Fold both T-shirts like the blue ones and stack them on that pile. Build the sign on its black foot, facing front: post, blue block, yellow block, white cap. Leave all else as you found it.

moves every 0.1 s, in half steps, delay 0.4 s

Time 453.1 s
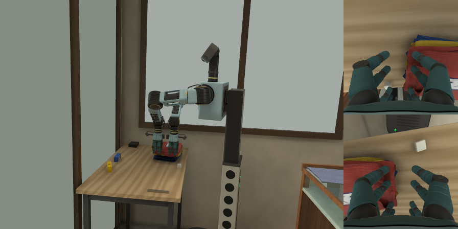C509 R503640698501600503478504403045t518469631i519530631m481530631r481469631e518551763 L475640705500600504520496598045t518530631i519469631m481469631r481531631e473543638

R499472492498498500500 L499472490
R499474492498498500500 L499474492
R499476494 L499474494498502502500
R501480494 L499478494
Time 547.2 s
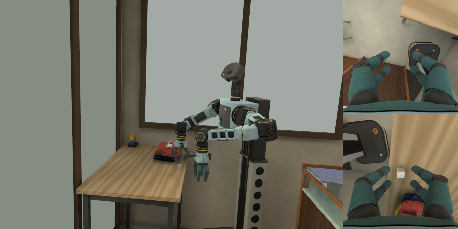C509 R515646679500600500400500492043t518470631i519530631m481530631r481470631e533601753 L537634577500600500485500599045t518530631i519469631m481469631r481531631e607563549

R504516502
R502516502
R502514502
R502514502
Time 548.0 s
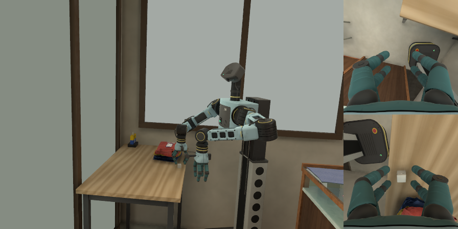C509 R515651679500600500400500492043t518470631i519530631m481530631r481470631e534602753 L537634577500600500485500599045t518530631i519469631m481469631r481531631e607563549

R502514502
R502514502
R502516502
R502516502
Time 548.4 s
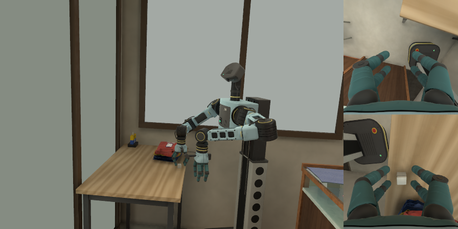C509 R515654679500600500400500492043t518470631i519530631m481530631r481470631e534603753 L537634577500600500485500599045t518530631i519469631m481469631r481531631e607563549

R500516502
R500514502
R502512502
R502508502
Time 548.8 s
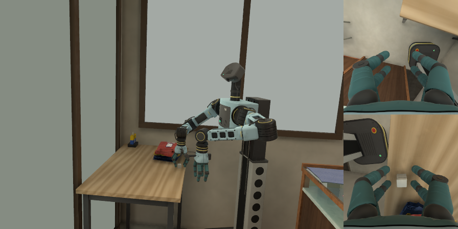C509 R516656679500600500400500492043t518470631i519530631m481530631r481470631e535604753 L537634577500600500485500599045t518530631i519469631m481469631r481531631e607563549

hold
R502502502
hold
hold
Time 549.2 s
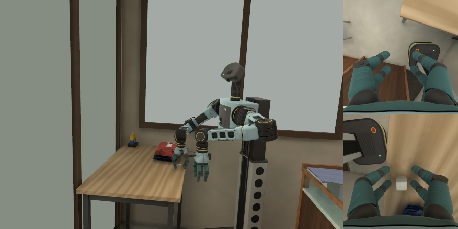C509 R515658679500600500400500492043t518470631i519530631m481530631r481470631e535604753 L537634577500600500485500599045t518530631i519469631m481469631r481531631e607563549

R500502502
R498504500
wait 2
R500500502
hold
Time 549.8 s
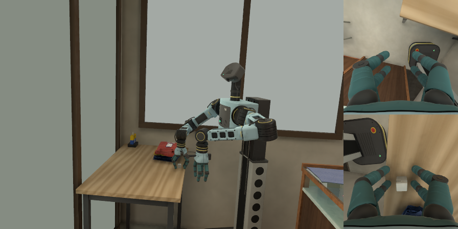C509 R515659679500600500400500492043t518470631i519530631m481530631r481470631e536604753 L537634577500600500485500599045t518530631i519469631m481469631r481531631e607563549

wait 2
Rm500492501r500508500
Rr500509500
Rm500485497r500515497
Rm500485496r500515496
Rm500486496r500514496
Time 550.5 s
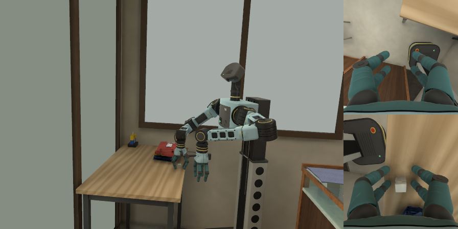C509 R515659679500600500400500492043t518470631i519530631m481530631r481470631e535604753 L537634577500600500485500599045t518530631i519469631m481469631r481531631e607563549

Rm500486495r500514495
hold
hold
hold
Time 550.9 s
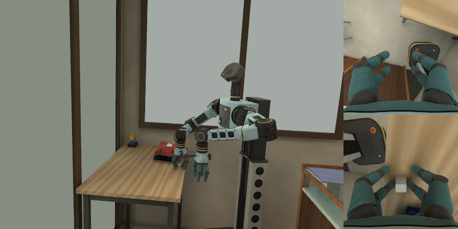C509 R515659679500600500400500492043t518470631i519530631m481518630r481483630e535604753 L537634577500600500485500599045t518530631i519469631m481469631r481531631e607563549

R502488502
R502476502
R502460502
R502448502
R500440500
R498436500
R498438498
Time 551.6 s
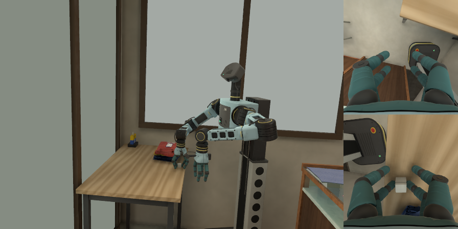C509 R515657679500600500400500492043t518470631i519530631m481518630r481483630e535604753 L537634577500600500485500599045t518530631i519469631m481469631r481531631e607563549

R498444498
R498452498
R500464498
R500476500
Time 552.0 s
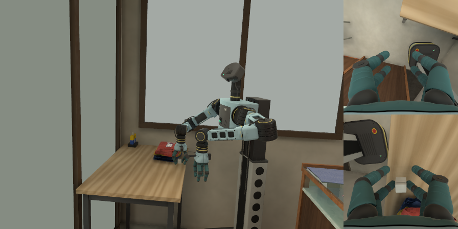C509 R515649679500600500400500492043t518470631i519530631m481518630r481483630e533602753 L537634577500600500485500599045t518530631i519469631m481469631r481531631e607563549

hold
hold
hold
hold
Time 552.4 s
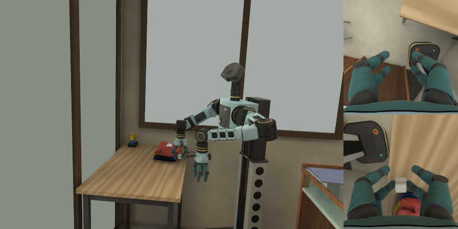C509 R514641678500600500400500492043t518470631i519530631m481518630r481483630e531600751 L537634577500600500485500599045t518530631i519469631m481469631r481531631e607563549

B501500500
B505500500
B514500500
B524500500
B533500500
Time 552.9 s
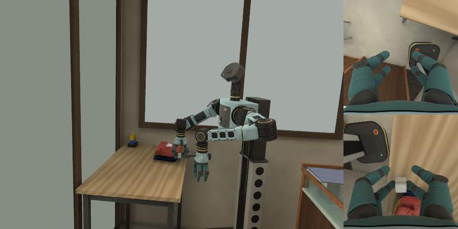C509 R514640678500600500400500492043t518470631i519530631m481518630r481483630e531600751 L537634577500600500485500599045t518530631i519469631m481469631r481531631e607563549

L494502501 B541500500
B548500500
B553500500
R500500502 B556500500
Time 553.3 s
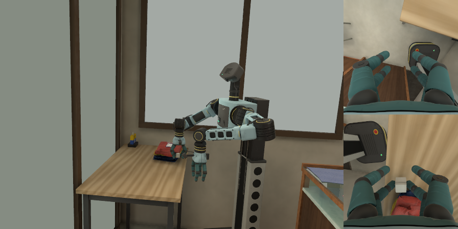C509 R508640677499600500400499492043t518470631i519530631m481518630r481483630e523600750 L531634576499600500485500599045t518530631i519469631m481469631r481531631e598563548

B558500501
B558500501
B557500500
B553500500
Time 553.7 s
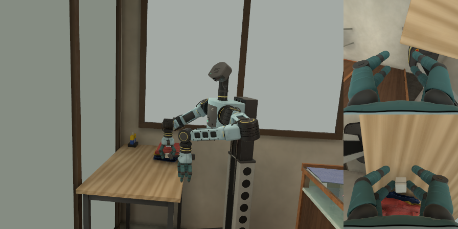C509 R487641674500600500400500492043t518470631i519530631m481518630r481483630e501600746 L510634572500600500485500599045t518530631i519469631m481469631r481531631e577563544

B547500500
B540500500
B533500500
B524500500
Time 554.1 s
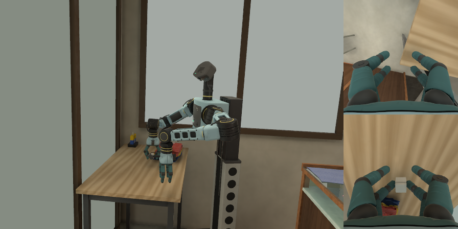C509 R463641670500600500400500492043t518470631i519530631m481518630r481483630e478600743 L486634569500600500485500599045t518530631i519469631m481469631r481531631e554563541

B514500500
hold
hold
hold
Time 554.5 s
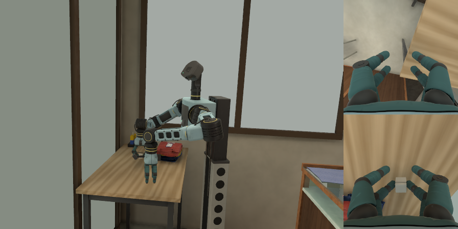C509 R447641667500600500400500492043t518470631i519530631m481518630r481483630e463600741 L470634566500600500485500599045t518530631i519469631m481469631r481531631e540563538

hold
hold
hold
hold
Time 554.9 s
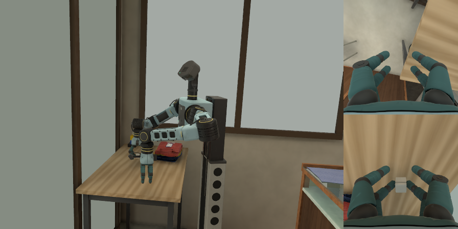C509 R445640667500600500400500492043t518470631i519530631m481518630r481483630e462600740 L469634566499600500485500599045t518530631i519469631m481469631r481531631e539563538

hold
R496492522e496484520
R486486545500502500500e494470542
R476478574500504500500e502462566
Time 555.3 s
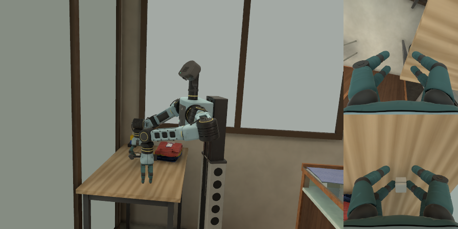C509 R445641667500600500400500492043t518470631i519530631m481518630r481483630e462600740 L468634566500600500485500599045t518530631i519469631m481469631r481531631e538563538

R468470598500506500500e513462581
R464468613500508498500e524462590
R464466621
R463468623502506498500
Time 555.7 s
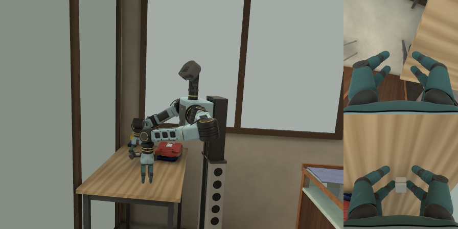C509 R444640670500600500400500492043t518470631i519530631m481518630r481483630e462596745 L468634566500600500485500599045t518530631i519469631m481469631r481531631e538563538

R463470625502506500500
R463472625502506500500
R463474625502506500500
R461474625502506500500
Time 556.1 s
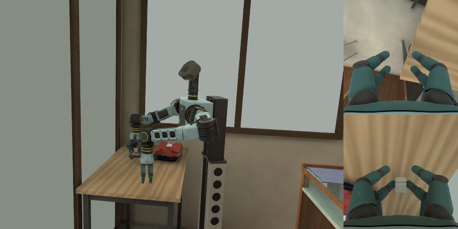C509 R438635687500600500400500496043t518470631i519530631m481518630r481483630e466591759 L468634566500600500485500599045t518530631i519469631m481469631r481531631e538563538

R461474625
R463474625500504500500
R463476627500506500500
R467478628
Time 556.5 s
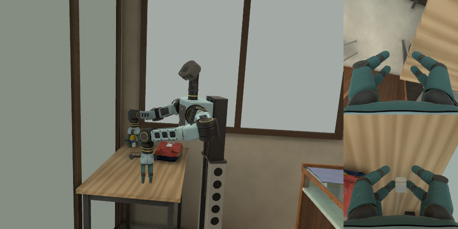C509 R432631706501600500400501499043t518470631i519530631m481518630r481483630e473584771 L468634566500600500485500599045t518530631i519469631m481469631r481531631e538563538

R469480630502506500500
R475484630
R479486631502506500500
R483488631
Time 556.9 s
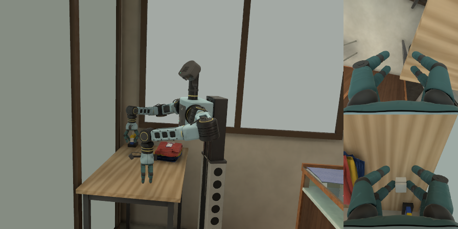C509 R425627725501600500400501502043t518470631i519530631m481518630r481483630e480578779 L468634566500600500485500599045t518530631i519469631m481469631r481531631e538563538

R485488631
R487490631500504502500
R489490634502504502500
R491492634502506502500
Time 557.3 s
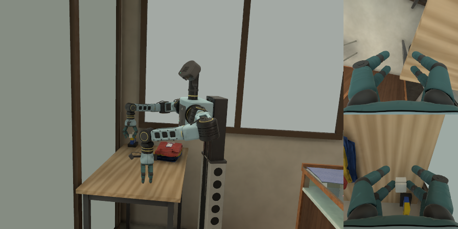C509 R421625745501600500400501504043t518470631i519530631m481518630r481483630e487572784 L468634566500600500485500599045t518530631i519469631m481469631r481531631e538563538

R493492634
R495496632502504500500
R497500630
R502508623
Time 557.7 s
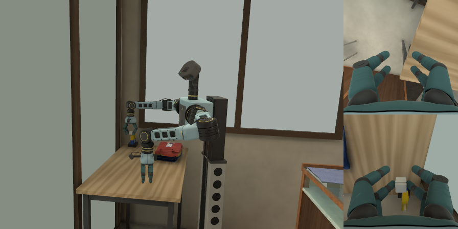C509 R418623765501600500400501506043t518470631i519530631m481518630r481483630e492568787 L468634566500600500485500599045t518530631i519469631m481469631r481531631e538563538

R504514613502502500500
R508514593
R508512571
R506508543
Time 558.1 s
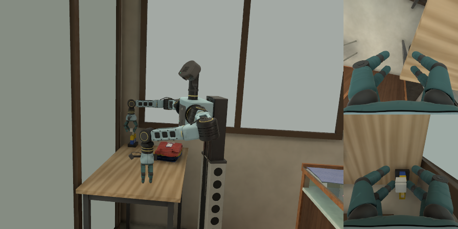C509 R416623785501600500400501508043t518470631i519530631m481518630r481483630e493567788 L468634566500600500485500599045t518530631i519469631m481469631r481531631e538563538

hold
hold
R502500502
hold
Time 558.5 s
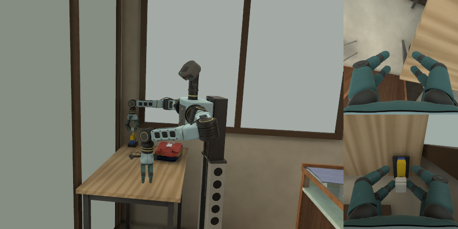C509 R417625800501600500400501509043t518470631i519530631m481518630r481483630e492568787 L468634566500600500485500599045t518530631i519469631m481469631r481531631e538563538

hold
hold
hold
R502498498
R502496496
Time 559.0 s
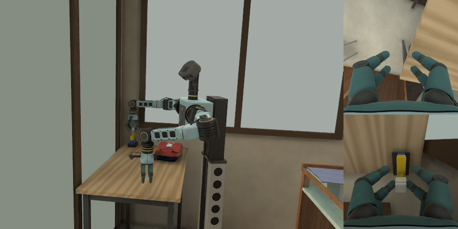C509 R417626801501600501400501509043t518470631i519530631m481518630r481483630e492568787 L468634566500600500485500599045t518530631i519469631m481469631r481531631e538563538

hold
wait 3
R502500500
R502502502
R502504502
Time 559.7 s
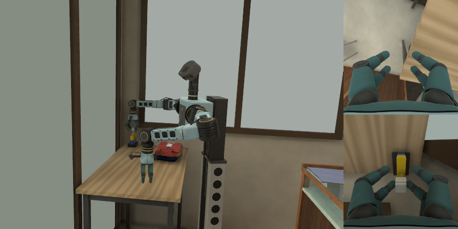C509 R417626801501600501400501509043t518470631i519530631m481518630r481483630e492568787 L468634566500600500485500599045t518530631i519469631m481469631r481531631e538563538

R502506502
R502508502
R502510502
R502508500
R504506500
R504504498500502500500
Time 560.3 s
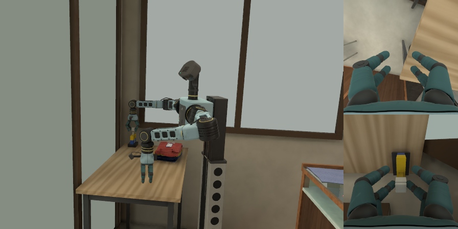C509 R417627802501600501400501509043t518470631i519530631m481518630r481483630e492568787 L468634566500600500485500599045t518530631i519469631m481469631r481531631e538563538

hold
hold
R502498500
hold
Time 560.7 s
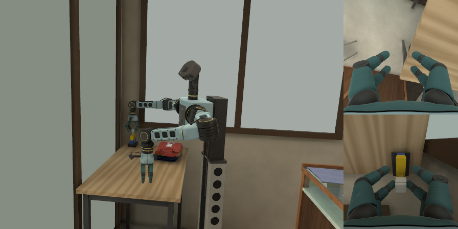C509 R417628802501600501400501509043t518470631i519530631m481518630r481483630e492568787 L468634566500600500485500599045t518530631i519469631m481469631r481531631e538563538

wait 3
R502500498
R502502498500498502500
R502504498
R502504500
R502506500
R502506500
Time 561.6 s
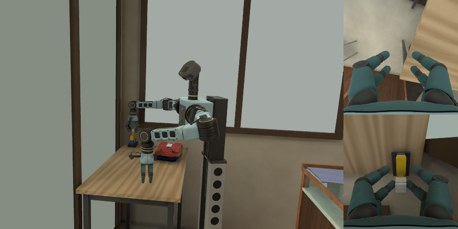C509 R417628802501600501401501510043t518470631i519530631m481518630r481483630e492568787 L468634566500600500485500599045t518530631i519469631m481469631r481531631e538563538

R502506498
R502506498
R502506498
R502506500
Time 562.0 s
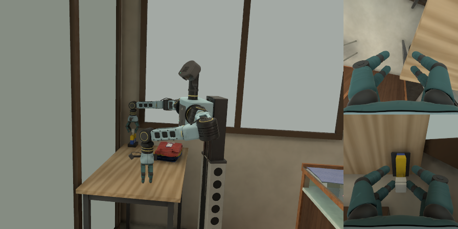C509 R417629802500600501400500509043t518470631i519530631m481518630r481483630e492568787 L468634566500600500485500599045t518530631i519469631m481469631r481531631e538563538

R502506500
R502508500
R502508498
R502508498
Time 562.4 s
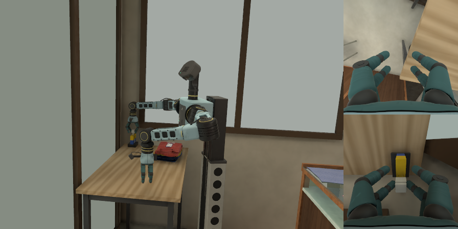C509 R417630802500600500400500509043t518470631i519530631m481518630r481483630e492569787 L468634566500600500485500599045t518530631i519469631m481469631r481531631e538563538

R502506498
R502506500
R502506500
R502506500
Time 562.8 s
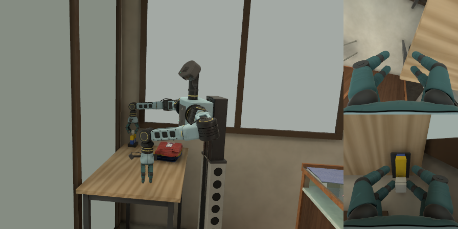C509 R417632802500600500400500509043t518470631i519530631m481518630r481483630e492569787 L468634566500600500485500599045t518530631i519469631m481469631r481531631e538563538

R502506498
R502504498
R502504498
R502506498
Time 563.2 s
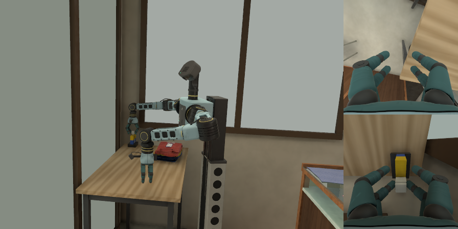C509 R417633802500600500400500509043t518470631i519530631m481518630r481483630e492569787 L468634566500600500485500599045t518530631i519469631m481469631r481531631e538563538

R502508500
R502500500
hold
hold
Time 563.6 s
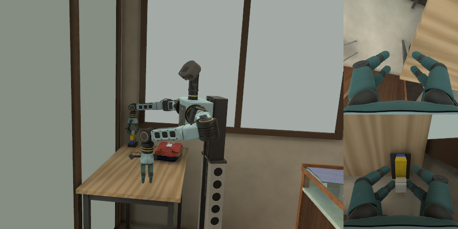C509 R417634802500600501400500509043t518470631i519530631m481518630r481483630e492570787 L468634566500600500485500599045t518530631i519469631m481469631r481531631e538563538

hold
hold
hold
Rm500488496r500512496
Rm500495498r500505498
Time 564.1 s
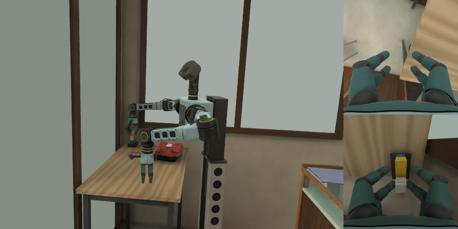C509 R417634802500600501400500509043t518470631i519530631m481518629r481483630e492570787 L468634566500600500485500599045t518530631i519469631m481469631r481531631e538563538

Rm500501500r500499500
Rt500497500i500503500m500503500r500497500
Rt500495500i500505500m500504500r500496500
Rt500496500i500504500m500512501r500487501
Rt500499500i500501500m500512501
Rr500490501
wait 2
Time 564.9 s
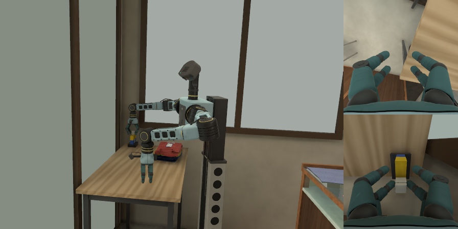C509 R417634802500600501400500509049t518467631i519533631m481521630r481479630e492570787 L468634566500600500485500599045t518530631i519469631m481469631r481531631e538563538

hold
hold
hold
hold
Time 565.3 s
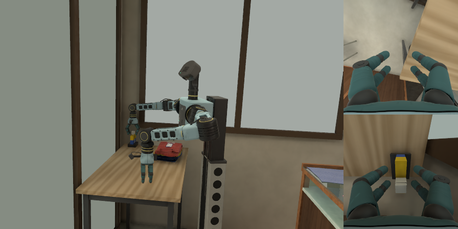C509 R417634802500600501400500509050t518467631i519533631m481532631r481468631e492570787 L468634566500600500485500599045t518530631i519469631m481469631r481531631e538563538

R504506504
R503514510
R505528516
R504540520
R504548518
R505552514500502500500
R503544508
R504534504
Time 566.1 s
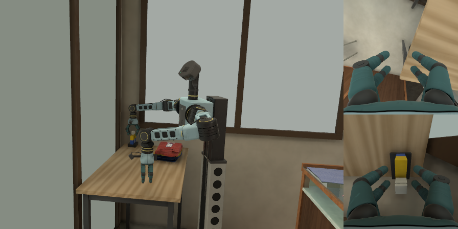C509 R417636803500600500400500509050t518467631i519533631m481532631r481468631e491571787 L468634566500600500485500599045t518530631i519469631m481469631r481531631e538563538

R502520502
hold
hold
hold
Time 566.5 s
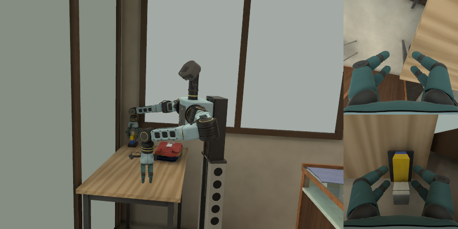C509 R417644806500600500400500510050t518467631i519533631m481532631r481468631e490574785 L468634566500600500485500599045t518530631i519469631m481469631r481531631e538563538

hold
R502500500
R502506500500498500500
R502510500
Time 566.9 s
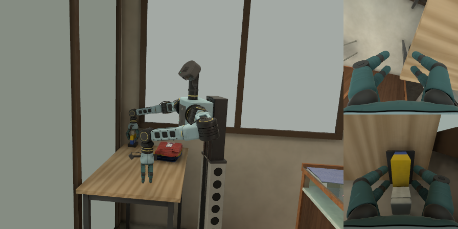C509 R417646806500600500400500510050t518467631i519533631m481532631r481468631e489574785 L468634566500600500485500599045t518530631i519469631m481469631r481531631e538563538

R502514500
R502514498
R502514498
R502512498
hold
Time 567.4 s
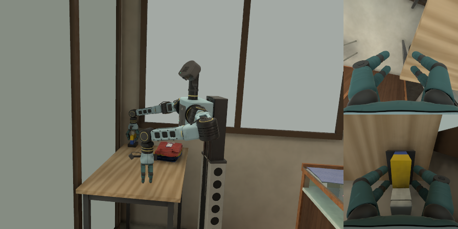C509 R417647806500600500400500509050t518467631i519533631m481532631r481468631e489575785 L468634566500600500485500599045t518530631i519469631m481469631r481531631e538563538

R502506500
R502506500
R502506500
hold
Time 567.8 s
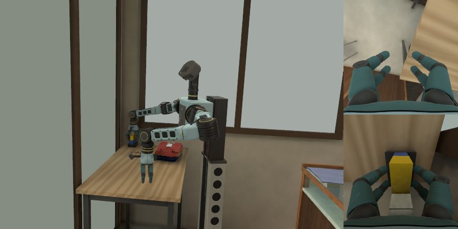C509 R417650806500600500400500509050t518467631i519533631m481532631r481468631e489576784 L468634566500600500485500599045t518530631i519469631m481469631r481531631e538563538

R502504498
R502504498
R502506498
R502508500
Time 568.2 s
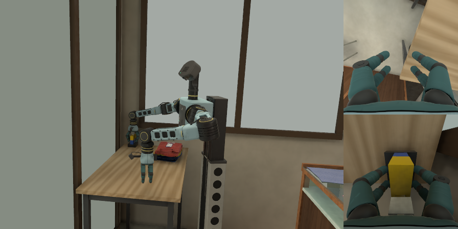C509 R417651806500600500400500509050t518467631i519533631m481532631r481468631e488576784 L468634566500600500485500599045t518530631i519469631m481469631r481531631e538563538

R502510500
R502510500
R502512500
R502514500
R502516500
R502518500
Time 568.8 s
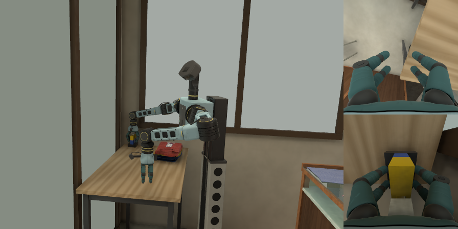C509 R417651806500600500400500509050t518467631i519533631m481532631r481468631e488577784 L468634566499600500485500599045t518530631i519469631m481469631r481531631e538563538

hold
R502520502
R502522502
R500524502
R500526502
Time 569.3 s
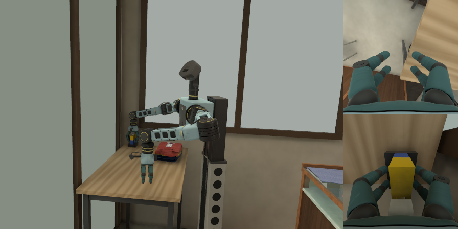C509 R418651806500600500400500509050t518467631i519533631m481532631r481468631e488577784 L469634566499600500485500599045t518530631i519469631m481469631r481531631e538563538

R500528502
R502530502
R502532502
R502534502
hold
